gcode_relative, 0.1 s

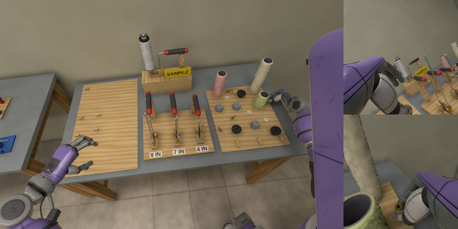R 494 -561 32, 56 26 -79, 42 -91 0, 3, tips 15 32 124, 16 58 125, 6 43 72, -10 40 64. L 550 334 312, 27 -53 -81, -58 58 -57, 51, tips 15 -14 124, 24 -80 125, 6 -79 125, -10 -40 66. Base. Camera 212 189 861, 49 -24 -84, -51 -86 -6

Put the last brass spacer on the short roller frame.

T1 G91 G1 X-5.6 Y-0.6 Z14.2 A0.0 B0.0 C0.0 S0.0
T1 M100 (middle) 0.0 0.2 -1.7
T1 M100 (ring) 0.0 0.1 -1.8
